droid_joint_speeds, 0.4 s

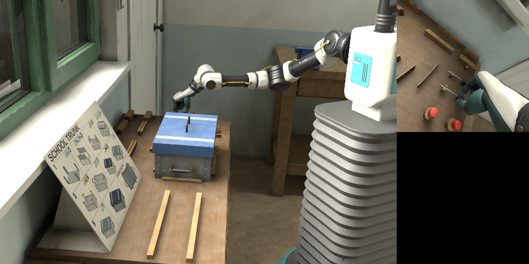R joints 15 52 72 38 -55 21, 470 -640 45, 1 0 -100, 86 -51 0, 0, tips 15 35 125, 16 56 125, 7 44 66, -9 39 59, -21 38 54. Torso joints 311. Base. Camera 1259 1123 765, -41 -83 -38, -90 43 4

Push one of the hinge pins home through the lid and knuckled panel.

[0.00, 0.00, 0.00, 0.00, 0.00, 0.00, 1.00, 0.000, 0.000, 0.000, 0.000, 0.000, 0.000, 0.000, 0.000, 0.000, 0.000, 0.000, 0.000, 0.000, 0.000, 0.000, 0.000, 0.000, 0.000, 0.000]
